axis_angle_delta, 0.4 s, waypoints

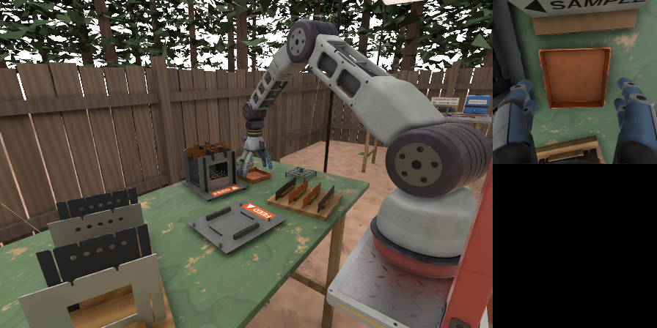R 908 -242 46, 0 0 -100, -19 -98 0, 126, tips 18 -74 147, 18 74 147, -18 74 147, -18 -74 147. Camera 274 558 414, 62 -72 -32, -76 -65 -2

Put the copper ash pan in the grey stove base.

position: 1.2 -0.4 -1.7; rotation: 0.02 0.04 1.00 0.5; thumb: 0.0 0.1 0.0; index: 0.0 0.0 0.0
